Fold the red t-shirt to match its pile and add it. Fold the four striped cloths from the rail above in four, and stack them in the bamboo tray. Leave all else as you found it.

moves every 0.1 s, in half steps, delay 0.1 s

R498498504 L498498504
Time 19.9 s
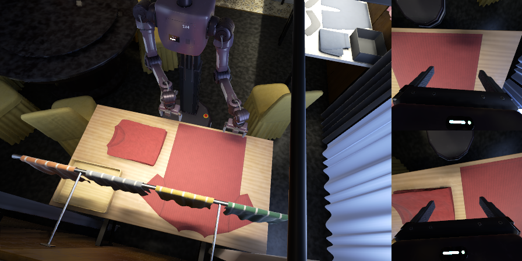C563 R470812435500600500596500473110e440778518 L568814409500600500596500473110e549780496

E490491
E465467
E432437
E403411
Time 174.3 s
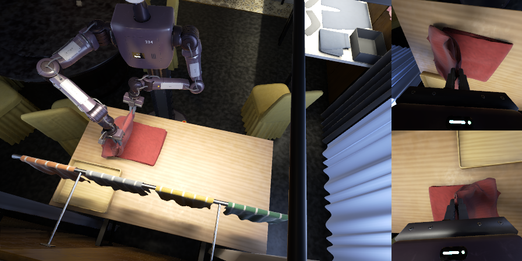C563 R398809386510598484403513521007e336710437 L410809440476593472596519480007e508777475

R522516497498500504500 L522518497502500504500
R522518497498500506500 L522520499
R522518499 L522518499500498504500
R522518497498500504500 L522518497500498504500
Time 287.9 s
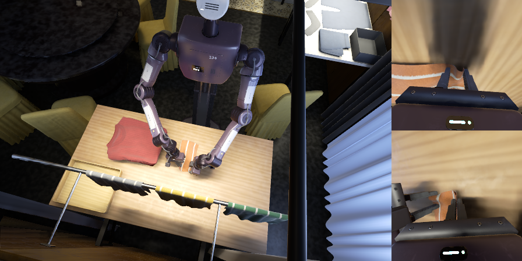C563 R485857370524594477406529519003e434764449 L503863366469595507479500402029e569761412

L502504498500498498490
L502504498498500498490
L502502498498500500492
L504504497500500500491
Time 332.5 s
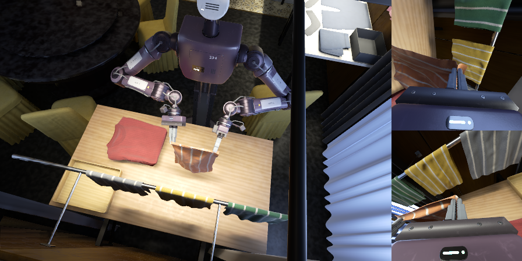C563 R478753365496547412410536523003e406745458 L529753354468547418490412454002e629744426

hold
hold
hold
hold
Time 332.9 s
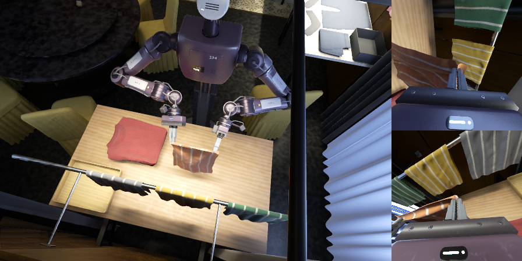C563 R478753365496547412410536523003e406745458 L529753354468547418490412454002e629744426

hold
hold
hold
hold
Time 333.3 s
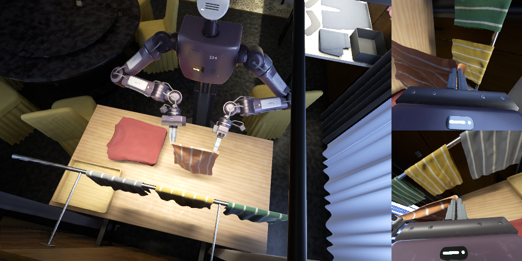C563 R478753365496547412410536523003e406745458 L529753354468547418490412454002e629744426

hold
hold
hold
hold
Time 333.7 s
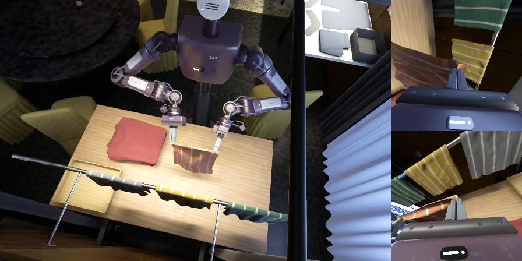C563 R478753365496547412410536523003e406745458 L529753354468547418490412454002e629744426

hold
hold
hold
hold
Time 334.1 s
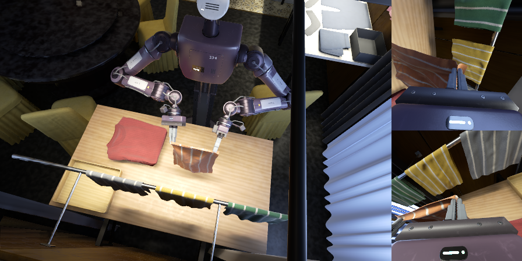C563 R478753365496547412410536523003e406745458 L529753354468547418490412454002e629744426

hold
hold
hold
hold
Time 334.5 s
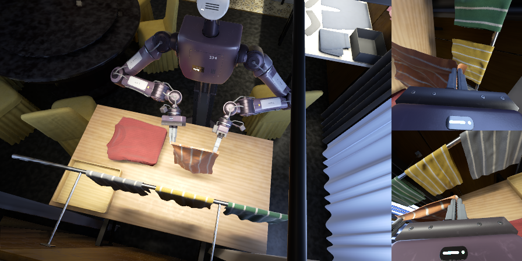C563 R478753365496547412410536523003e406745458 L529753354468547418490412454002e629744426

hold
R498498500 L500500500
R491502487 L495508485
R484506471 L490518469
R480508463 L486522462
R478510464 L486522462
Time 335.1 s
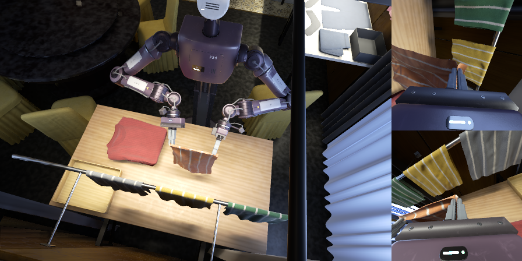C563 R477754362496547412410536523003e406743457 L527756351468547418490412454002e628744424

R478508464 L487524464
R481506467 L489524467
R485514478 L493528477500498500500
R487520488502502500500 L495532487502498500500
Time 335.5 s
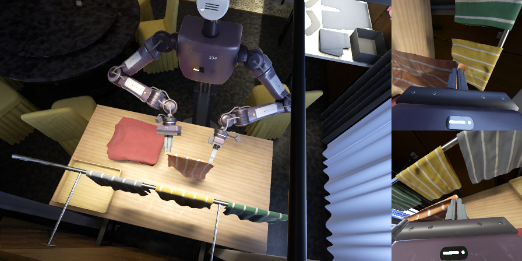C563 R473757353496547412410536523003e405740455 L524761342468547418490412454002e625745421

R489524494504502499500 L496534493504498497500
R489524496504502499500 L497534496504498497500
R494522511504502499500 L502530510504500499500
R499520527504502499500 L509524525504500499500
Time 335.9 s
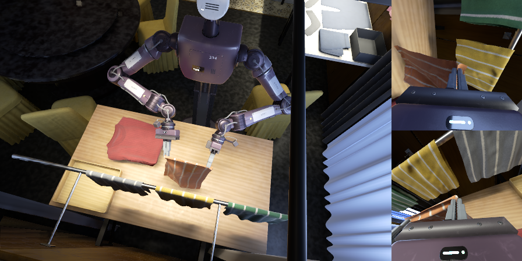C563 R471762351496549413410536524003e404739455 L522768340468549419490413451002e622746420

R503518536504502499500 L513522536504498497500
R504516538504502499500 L513520536504498497500
R503518536504500499500 L513520534506500499500
R503518534504500497500 L513522534506500499500
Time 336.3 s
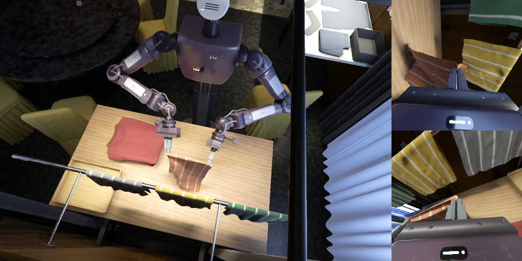C563 R472766357497552415410536525003e403739459 L523773346468552421489415449002e625746422

R503518534504500497500 L511520534504500499500
R503518534504500497500 L511520534504500499500
R503518536504500497500 L511520534504502499500
R503518536504500499500 L513522534506502499500
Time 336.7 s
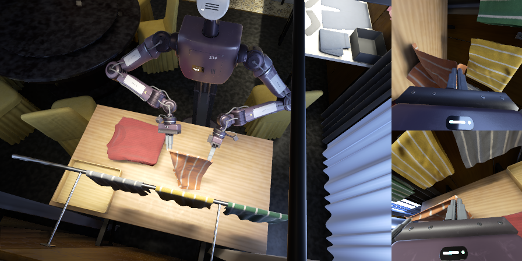C563 R474771364499555416411537525003e401738462 L524777353467555423489417446002e628744425

R506524538505498497500 L513526536506500501500
R504530538507498496500 L514532538508500500500
R504532538507500496500 L512536538508502498500
R504534540507500496500 L512536538508502498500
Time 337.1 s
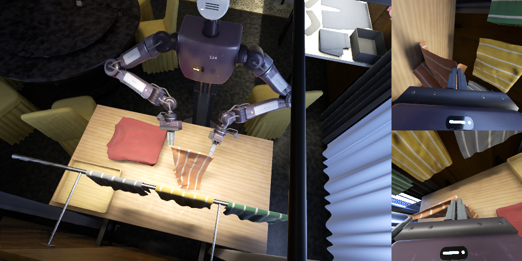C563 R475776372503559419411538524003e399737466 L526783361465558427488420442002e631743429

R504534540507498496500 L512536538508502500500
R504532540507498496500 L512536538508502500500
R504534540507500496500 L512536540510502500500
R504534540507500494500 L514534540510502498500
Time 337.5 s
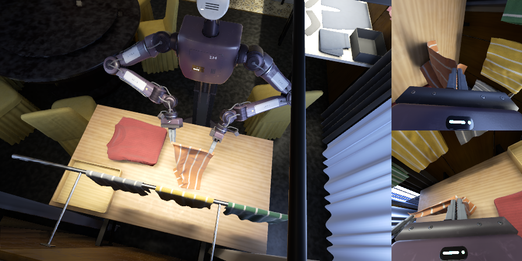C563 R477784380506563423411539525003e398736470 L528791369463562431487423437002e634741432

R504532540505500497500 L514536538508502498500
R504534540507500496500 L512536538508502500500
R504534540507498496500 L512536540508502500500e507492505
R504534540507498496500 L512534540508500500500
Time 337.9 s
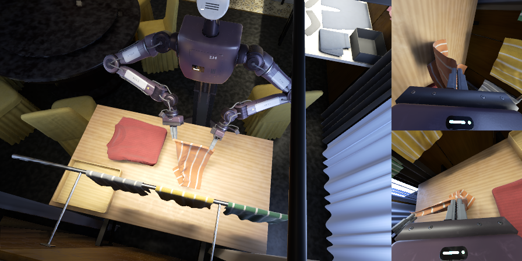C563 R479791388510567427412541526003e397735473 L529798377461567437486428432002e636740435

R504534540509500496500 L514534538510500500500
R504532540509500494500 L514536540512502500500
R504534540509498494500 L512536540512502500500
R504534542509498494500 L512536540512502500500
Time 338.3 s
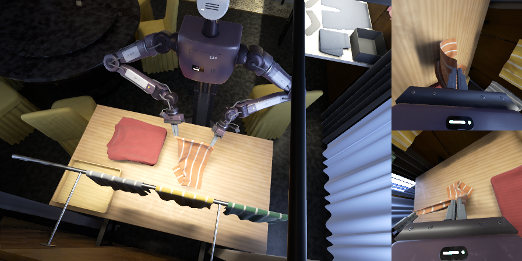C563 R480799396514571431413542527003e397736476 L531806385459571443485433427002e637739436

R504532542509500496500 L512536540512502500500
R506534540509500496500 L514536540510502500500
R506534540511498494500 L514536540510502500500
R504534542511498494500 L512536540512504500500
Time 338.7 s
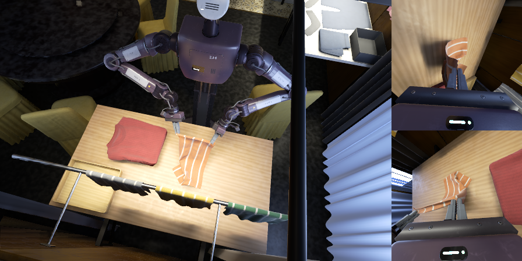C563 R482806405518575437414544528003e397736479 L533813394458575450484439422002e638738438

R502532540509500496500 L512534540512504500500
R504530538509500496500 L514532538510502500500
R503518524505500497500 L511520524506500499500
hold
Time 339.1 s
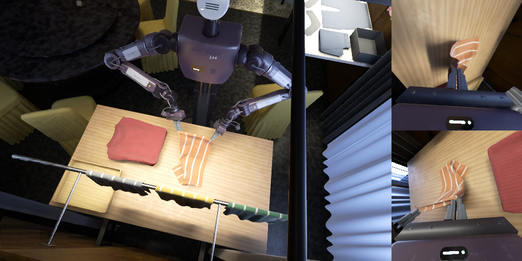C563 R484813413523579443416545529003e396736481 L535820402456579457483446418002e639738440

R496502503
hold
hold
hold
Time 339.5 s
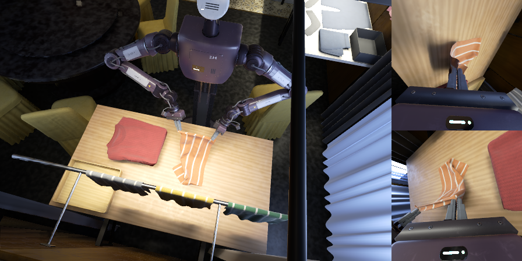C563 R484814414524580444416546529003e397736481 L535821403456579458483447417002e639738440

hold
R493478483495500505500 L499480484496498499500
R489458464488498511500 L494460462489498498500
R487450454486498513500 L495452454485496497500
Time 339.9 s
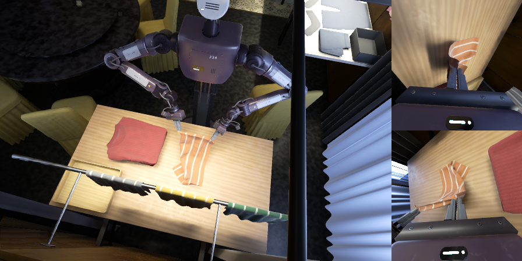C563 R483811411522578442415544527003e396736481 L534818400456578456483445418002e639738440

R487450454487498515500 L494452452485496497500
R487450454485500515500 L495452454485496497500
R487450456484500513500 L495450454485496497500
R487450456484498513500 L493450456485496497500
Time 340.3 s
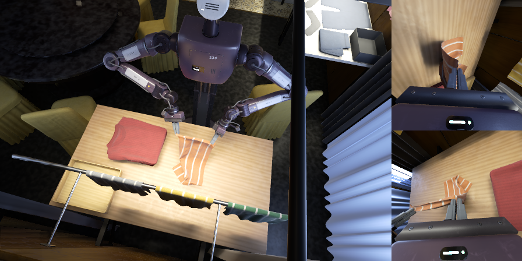C563 R481801400516574434410538521003e396735478 L532808389459574447484436425002e639738438

R487448454486498513500 L493450455485494497500
R486446452486498513500e501490473 L494450450485494499500
R487442447487498515500 L493446446485494499500
R487442446487500515500 L493446446485496499500
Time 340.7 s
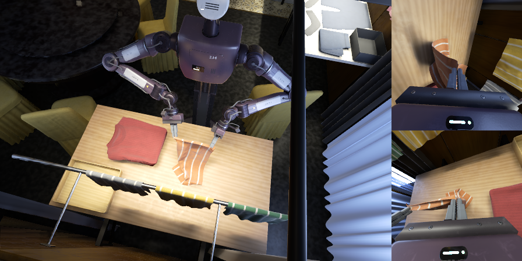C563 R479790390510568427406530515003e396734474 L530797378461568438486429431002e637739435

R485442446487500515500 L493446444485496499500
R487440447487498515500 L491446445485494499500
R485440448487498515500 L491446447485494497500
R487440447487498515500 L492446449487494497500e480506471
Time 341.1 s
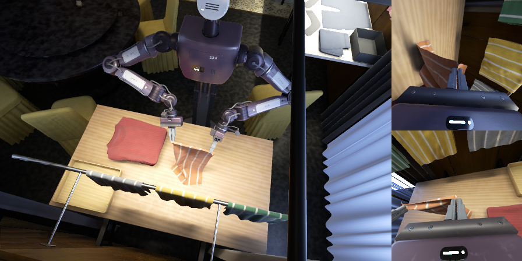C563 R476777377505561421403520510003e397734468 L527785366464561430487422438002e634740431

R487442447489500516500 L491444447487494498500
R487444446489500516500 L491446445487496498500
R487444446489498516500 L491450445487494498500
R487444444489498518500 L490448443488494500500
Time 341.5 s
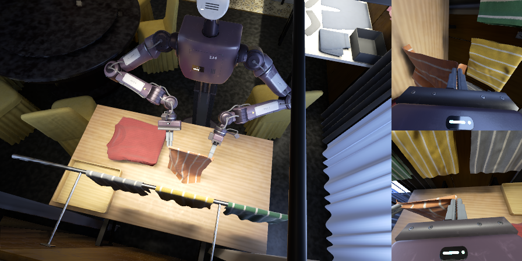C563 R473765365499555416401509507003e401736460 L525773354467555423488417446002e629742425

R487446444491498518500 L490448443487494498500
R487446446491498518500 L491450445487494498500
R487448447491498518500 L489450445489494498500
R488462451493500516500 L490464449491496498500
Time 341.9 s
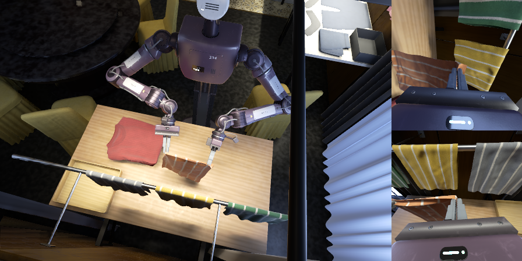C563 R470753351493549413400495505003e404736451 L522763341471548417490413452002e623745419

R490478453494500511500 L492480451494496499500
R491486455496500511500 L492486453494494499500
R490488459496500511500 L493486456494496499500
R493492477 L497490474496498499500
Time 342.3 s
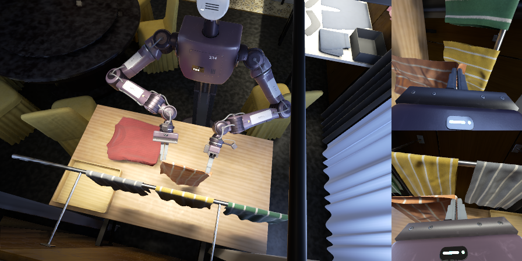C563 R468749340489545411401486505003e407732444 L520758329474545414491411456002e617746413

hold
hold
hold
hold
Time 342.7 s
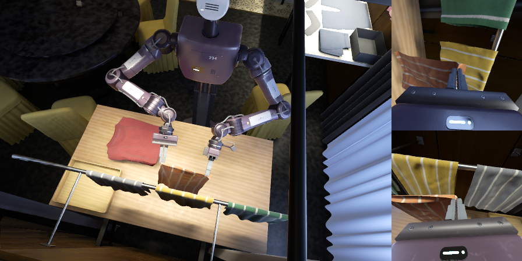C563 R468748338489544411401484505003e407731443 L519757327474544414491410457002e615745412

R500498500
L500500500
hold
R499498504
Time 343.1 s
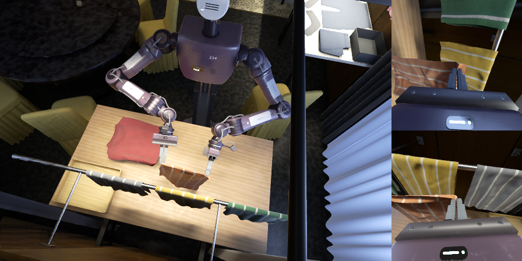C563 R468748338489544411401484505003e407731443 L519758327474544414491410457002e615745411

hold
hold
hold
hold
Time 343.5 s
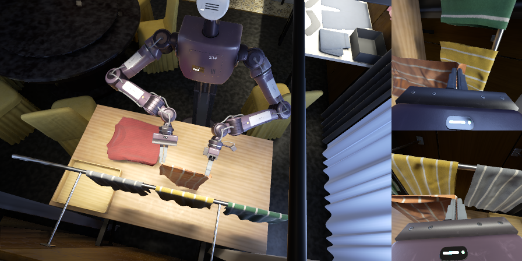C563 R468748338489544411401485505003e407730443 L519757327474544414491410457002e615745411

hold
hold
hold
hold
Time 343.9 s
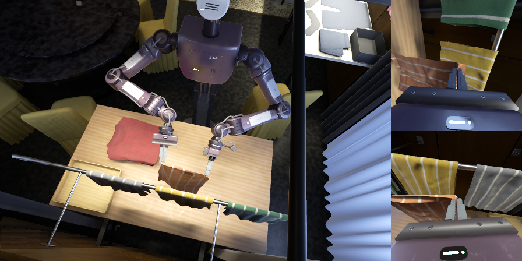C563 R468748338489544411401485505003e407730443 L519758327474544414491410457002e615745411

hold
hold
hold
hold
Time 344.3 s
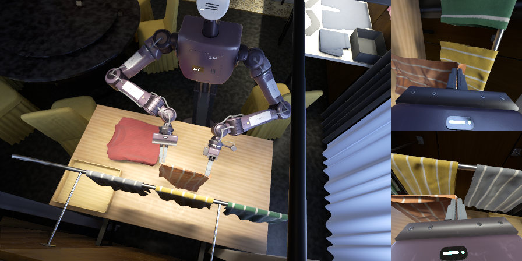C563 R468748338489544411401485505003e407730443 L519758327474544414491410457002e615745411

hold
hold
hold
hold
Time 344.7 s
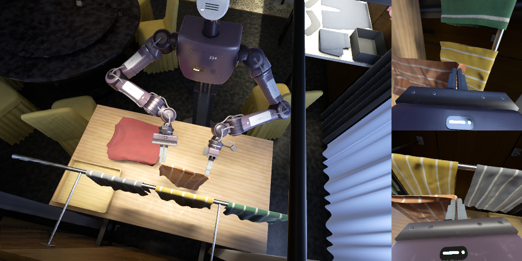C563 R468748338489544411401485505003e407730443 L519758327474544414491410457002e615745411

hold
hold
hold
hold
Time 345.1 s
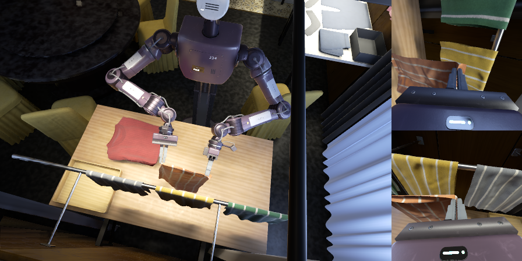C563 R468748338489544411401485505003e407730443 L519758327474544414491410457002e615745411

hold
hold
hold
hold
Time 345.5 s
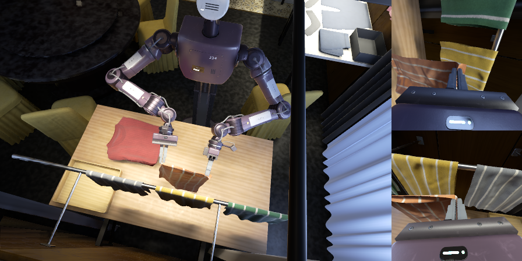C563 R468748338489544411401485505003e407730443 L519758327474544414491410457002e615745411

hold
hold
hold
R503504504 L505498503500500500500
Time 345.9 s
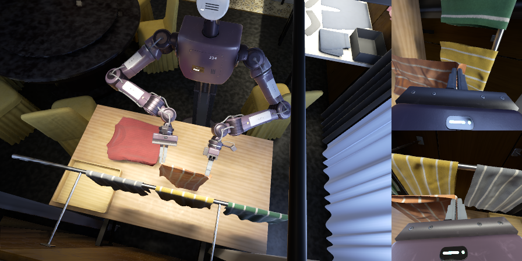C563 R468748338489544411401485505003e407730443 L519758327474544414491410457002e615745411

R505512505502500498500 L507496505502500502500
R506514507501500496500 L509494504502502502500
R507516507 L507496507502502500500
R509520514502500498500 L509506514502502500500
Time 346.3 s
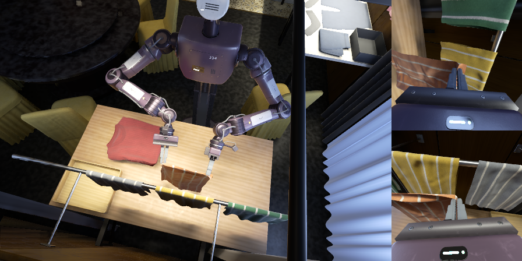C563 R469751338490545411401487505003e407731443 L521757327473545415491411456002e616746413

R509524523501498496500 L510514520
R511528526501498496500 L511518524502502502500
R511526526502500498500 L510520529
R510520529504500497500 L508516529502502500500
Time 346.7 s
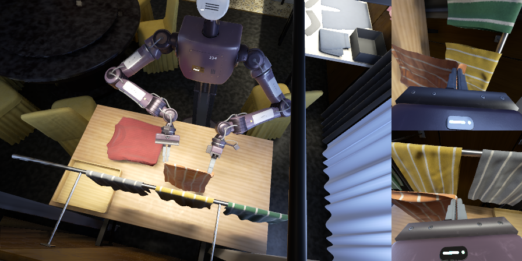C563 R471757343492546412401489504003e405731446 L523761331472547416491412454002e619746415

R508514531 L508514529502502500500
R506512531502498500500 L506512531502502500500
R504512532504498499500 L504512532502500502500
R504512532 L506512531504500501500
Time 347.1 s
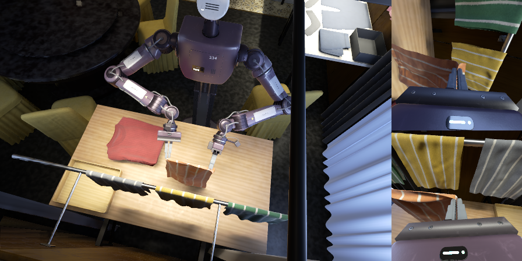C563 R473761349493548413401490503003e404732448 L524764338471548417490412453002e623745419

R506512531502498500500 L506512531504502499500
R506512531504498497500 L506510531504502499500
R507512533504498497500 L507510533504502501500
R507510535504498497500 L507510535504502501500
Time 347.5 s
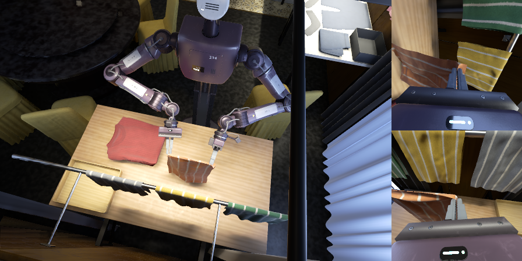C563 R474764356495550414400492501003e403732451 L526767344470551419489414450002e626744422

R507510535504496497500 L507512535504502501500
R507510535504496499500 L507512535504502501500
R507512535506498499500 L507512535504504499500
R507518535505498497500 L507516535506504501500
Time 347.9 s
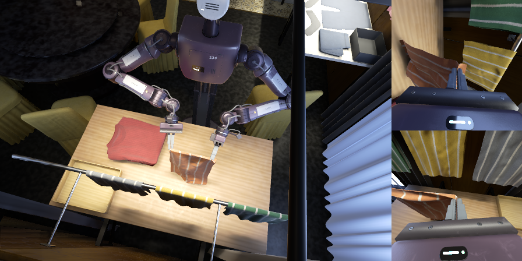C563 R476766363498553415400493498003e401732455 L527770352468553422489416447002e629743425

R508522537505496497500 L508522537506504501500
R508524537507496496500 L508526539506504501500
R508526539507496494500 L508526539508502500500
R508526539505496495500 L508524539508502500500
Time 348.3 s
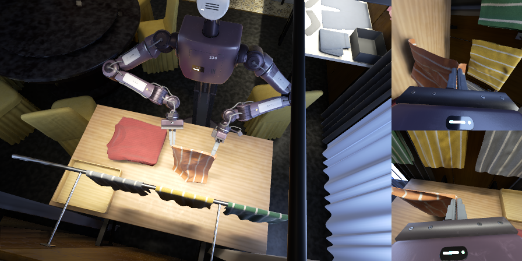C563 R477771371502557418400496496003e399732459 L529775360465557426488419443002e633740429

R506526538507498496500 L506526540508504500500
R505526536507498496500 L508528537508504500500
R507530535507496496500 L507530533509504502500e512486508
R507530535507496496500 L507530533509502502500e509488506
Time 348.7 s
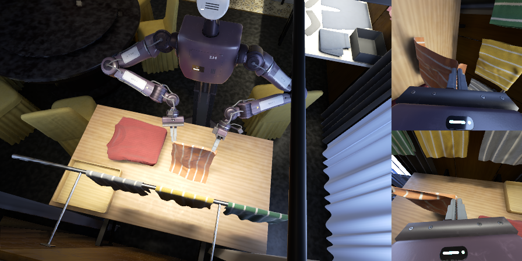C563 R479778379505562421400500493003e398731463 L531781368463562430487422438002e636738432

R507530535507498496500 L507530535508502500500
R507530535507498494500 L508530537508504500500
R507530535507496494500 L507530535508502500500
R507530535505496497500 L505530536508502500500
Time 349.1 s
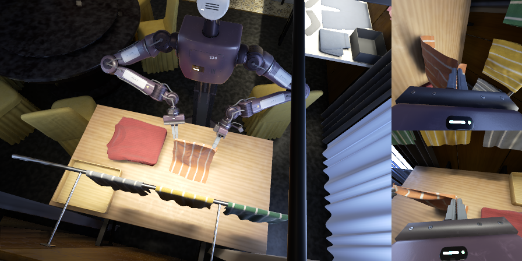C563 R480784386509566425400504491003e396730466 L532788375461566435486427434002e639735435

R505530536505498497500 L507528535508502500500
R507528535507498496500 L507530535508504500500
R507530535507498496500 L507530535508504500500
R507532535507498494500 L507530535508502500500
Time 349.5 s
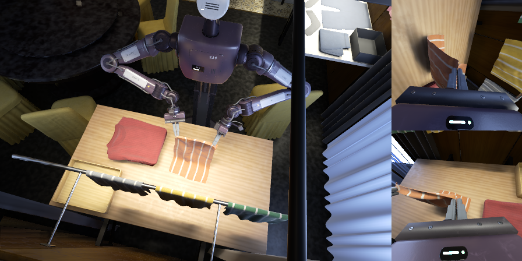C563 R482791393513570429401507489003e396730469 L534795382460570441485431429002e640734437

R505530536509498494500 L507530535510502500500
R505530536509496496500 L507532535511502502500
R507530535509496496500 L507530535511502502500
R507532535509498496500 L507530535510502500500
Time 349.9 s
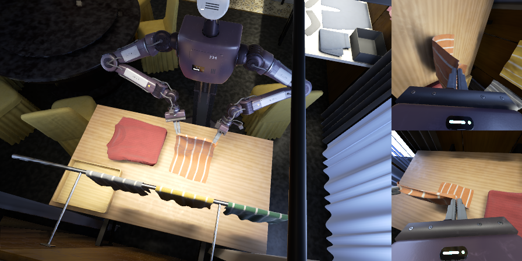C563 R483798401517574434401512488003e395731472 L535802390458573447484436424002e641732439

R508532537509498496500 L507532535510502500500
R507530535509498494500 L507532535510502500500
R507530535509498494500 L507530535510502500500
R507530535509498496500 L507530535511502502500
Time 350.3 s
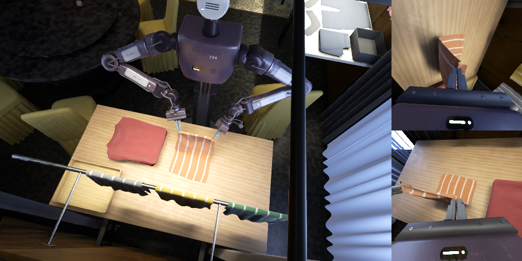C563 R485805408521578440402516488003e395732474 L537809397457577453483442420002e642732441

R506528531507498496500 L507528533511502502500
R504518522 L504516520
L502504508
hold
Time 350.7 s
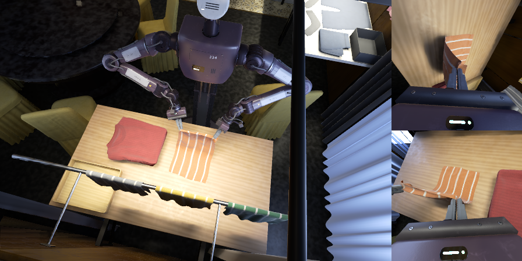C563 R486810413523580444403519487003e396733475 L538813402456579458483447417002e642732442

hold
hold
hold
L502500502
